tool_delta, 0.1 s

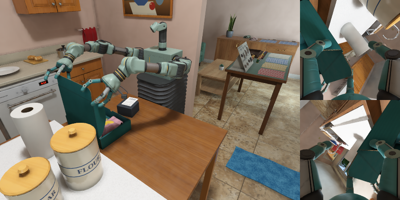R -544 394 926, -26 53 -80, 96 19 -19, 106, tips 0 -59 147, 55 30 147, -54 30 146. L -269 394 702, -74 53 -41, 37 -19 -91, 105, tips 0 59 147, 54 -28 147, -54 -30 146. Base. Camera 710, -1 50 87, 100 1 0

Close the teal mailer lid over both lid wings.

R502509493498482489496t500504500i495499500m497503500 L502491492501483511498t500497500i494500500m497497500 B500500500
